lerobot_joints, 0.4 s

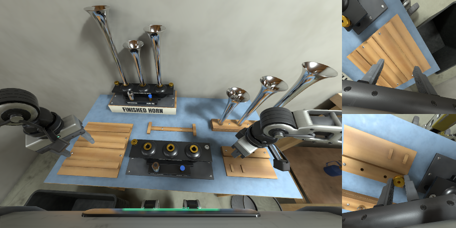R joints 88 73 -119 136 -113 70 -142, 275 -262 74, 0 0 -100, -49 87 0, 25. L joints 108 89 -123 137 -102 79 -94, 275 321 133, 0 0 -100, -62 79 0, 68. Torso joints 459. Base. Head 0 52. Camera 116 0 517, 62 0 -78, 0 -100 0
{"right_j1.pos": 87.9, "right_j2.pos": 72.5, "right_j3.pos": -118.7, "right_j4.pos": 135.5, "right_j5.pos": -113.5, "right_j6.pos": 69.7, "right_j7.pos": -142.0, "right_grip.pos": 22, "left_j1.pos": 107.6, "left_j2.pos": 89.3, "left_j3.pos": -123.5, "left_j4.pos": 136.7, "left_j5.pos": -101.5, "left_j6.pos": 79.0, "left_j7.pos": -93.6, "left_grip.pos": 61, "t1.pos": 458.8, "forward.pos": 0.0, "left.pos": 0.0, "turn_left.pos": 0.0, "pan.pos": 0.0, "tilt.pos": 51.6}

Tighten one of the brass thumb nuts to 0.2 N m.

{"right_j1.pos": 92.1, "right_j2.pos": 50.6, "right_j3.pos": -113.5, "right_j4.pos": 132.3, "right_j5.pos": -104.2, "right_j6.pos": 73.0, "right_j7.pos": -156.7, "right_grip.pos": 11, "left_j1.pos": 102.8, "left_j2.pos": 78.7, "left_j3.pos": -120.6, "left_j4.pos": 136.7, "left_j5.pos": -101.5, "left_j6.pos": 76.1, "left_j7.pos": -32.9, "left_grip.pos": 50, "t1.pos": 458.4, "forward.pos": -0.1, "left.pos": 0.0, "turn_left.pos": 0.0, "pan.pos": 0.0, "tilt.pos": 51.5}
